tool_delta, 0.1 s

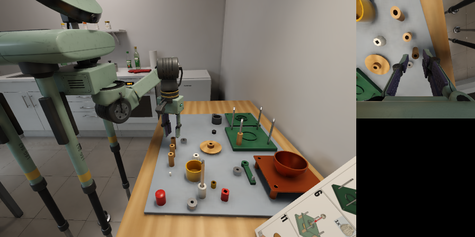R -36 335 552, 0 100 0, -90 0 44, 34. Base. Camera 429, -2 45 89, 100 4 0

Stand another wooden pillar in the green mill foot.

R500500521500500500500 B500500500
